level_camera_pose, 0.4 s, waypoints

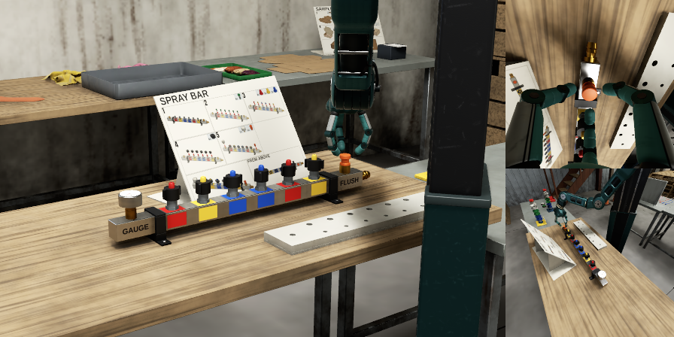R 235 525 1961, 2 100 -7, 20 -7 -98, 48, tips 0 -33 152, 27 16 152, -28 16 152. Base. Camera 647, 0 28 96, 100 0 0
R559631740502600493520493402048t500500500i500500500m500500500 B500500500

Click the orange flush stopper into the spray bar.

R558615733501600497520497402085t500481501i517510501m483509501
